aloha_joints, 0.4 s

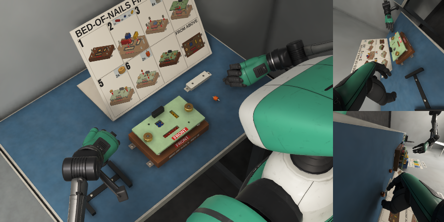R joints 1 95 -38 106 -165 -27 165, 444 -360 23, 82 3 -57, -3 100 1, 17, tips 15 25 125, 15 69 126, 7 44 74, -10 41 66, -21 39 60. L joints 50 70 -50 123 82 -49 -42, 462 164 140, 44 1 -90, -17 98 -7, 46, tips 15 -17 124, 24 -78 126, 6 -78 126, -10 -40 66, -22 -39 60. Torso joints 313. Camera -102 498 1156, 42 -43 -80, -73 -68 -1
[0.869, 1.219, -0.866, 2.146, 1.432, -0.851, -0.738, 0.48, 0.015, -0.017, 0.124, 0.024, -0.078, 0.126, 0.006, -0.078, 0.126, -0.010, -0.040, 0.066, -0.022, -0.039, 0.060, 0.021, 1.656, -0.670, 1.848, -2.880, -0.463, 2.886, 0.18, 0.015, 0.025, 0.125, 0.015, 0.069, 0.126, 0.007, 0.044, 0.074, -0.010, 0.041, 0.066, -0.021, 0.039, 0.060, 0.313]

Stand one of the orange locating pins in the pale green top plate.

[0.869, 1.219, -0.866, 2.146, 1.432, -0.851, -0.738, 0.48, 0.014, -0.016, 0.125, 0.024, -0.078, 0.126, 0.006, -0.078, 0.126, -0.010, -0.040, 0.065, -0.022, -0.039, 0.060, -0.051, 1.652, -0.609, 1.839, -2.884, -0.465, 2.891, 0.18, 0.015, 0.024, 0.125, 0.015, 0.069, 0.126, 0.007, 0.044, 0.073, -0.010, 0.041, 0.066, -0.021, 0.039, 0.060, 0.313]
